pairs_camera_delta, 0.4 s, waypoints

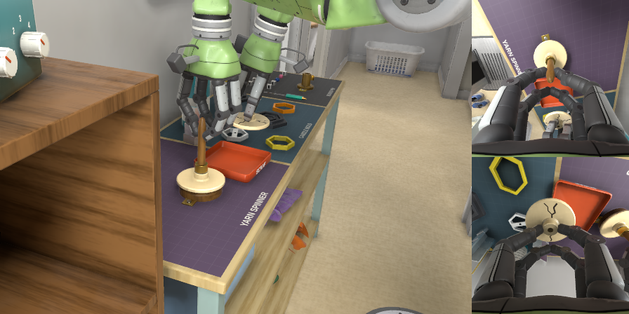R 12 -96 868, -31 83 46, -22 41 -88, 19, tips 18 -17 146, 18 18 146, -18 6 142, -18 -6 142. L -45 -48 728, -5 90 44, -80 -30 52, 6, tips 18 11 146, 18 -11 146, -18 -4 144, -18 4 145. Camera 386, 5 -90 -43

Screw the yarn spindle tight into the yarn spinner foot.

R: position x=+0 y=+0 z=+0 grip=-15 thumb thumb_x=+0 thumb_y=+16 thumb_z=-7 index index_x=+2 index_y=-24 index_z=-11 middle middle_x=+0 middle_y=-11 middle_z=-5 ring ring_x=+0 ring_y=+11 ring_z=-5 | L: position x=+8 y=+7 z=-15 rotation rx=-3.1 ry=+50.8 rz=+24.9 grip=-6 thumb thumb_x=+0 thumb_y=-32 thumb_z=-21 index index_x=+0 index_y=+46 index_z=-35 middle middle_x=+0 middle_y=+40 middle_z=-35 ring ring_x=+0 ring_y=-41 ring_z=-35
